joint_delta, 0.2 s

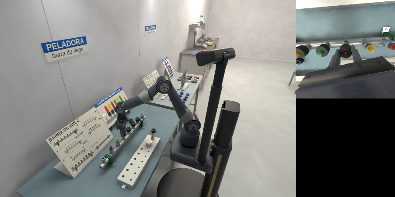R joints -25 40 76 0 64 -168, 515 212 123, 1 1 -100, -23 97 0, 35. Torso joints 505. Base. Camera -69 985 925, 38 -80 -47, -90 -43 -1

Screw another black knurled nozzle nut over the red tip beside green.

R500506504500489500492
